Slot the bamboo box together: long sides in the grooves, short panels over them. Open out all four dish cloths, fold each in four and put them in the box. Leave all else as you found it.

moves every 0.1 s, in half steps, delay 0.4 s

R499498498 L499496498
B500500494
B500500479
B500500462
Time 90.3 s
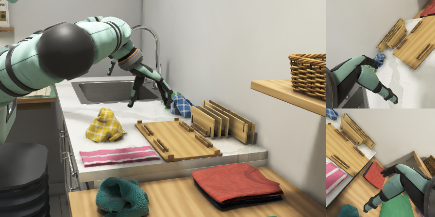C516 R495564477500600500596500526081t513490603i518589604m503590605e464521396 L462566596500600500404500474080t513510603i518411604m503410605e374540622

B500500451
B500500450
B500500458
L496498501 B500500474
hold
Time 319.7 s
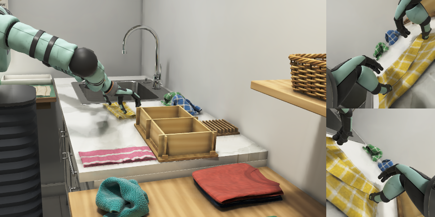C516 R470607611530594515584466541044t512511605i517568605m503567605e439546525 L449607642532594510411534470043t512488604i518433605m503433605e362566684

R515498506 L518498509
R515496506 L516496509
R512496508 L517494507
R512496508 L517496507
R513496506e502490513 L514498508
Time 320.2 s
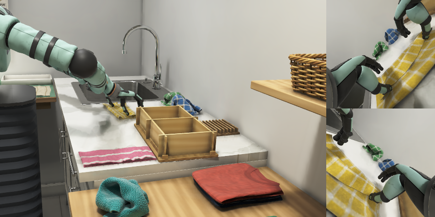C516 R473608613531594515584466541044t512511605i517568605m503567605e439546527 L453609644533594511411534470043t512488604i518433605m503433605e364565683

R511496505 L511496505
R507498504 L507496504
R502496501 L504496501
hold
hold
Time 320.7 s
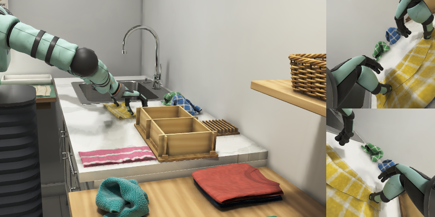C516 R477608615531594516584465541044t512511605i517568605m503567605e439545530 L458608646533594511411534470043t512488604i518433605m503433605e366563683

hold
R496494499t500507500i500495500m500495500 L496494499t500494500i500506500m500506500
R496488499t500512500i500489500m500489500 L496488499t500488500i500511500m500511500e505490504
R495482496t500513500i500488500m500488500 L494484498t500488500i500512500m500512500
R491482495499498502500i500491500 L491482495499500502500t500489500i500509500m500510500
R485488494496498507500t501505499i500496499m500499500 L487486494498498508500t500497500i500506500m500505500
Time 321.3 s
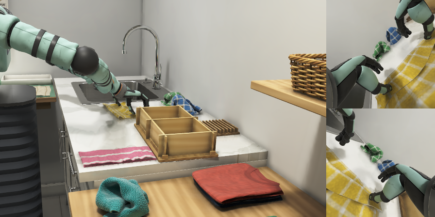C516 R478608615531594515584465541044t512511605i517568605m503567605e439545530 L459608647533594510411535470043t512488604i518433605m503433605e366563683

R479492494492498512500t500501500i500497500m500498500 L482490491496498513500t500498500i500504500m500503500
R478496491491496516500t500501500m500499500 L478494489495498517500t501500500
R476498491491494518500t500504499i500496499m500498499 L478498489492498519500t501495499i500505499m500503499
R476498491491494518500t500501500i500499500m500499500 L478498489492498521500t501500500i500501500m500501500
R474498490491496518500t500504499i500497499m500499500 L478498489494498521500t500496499i500502499m500502499
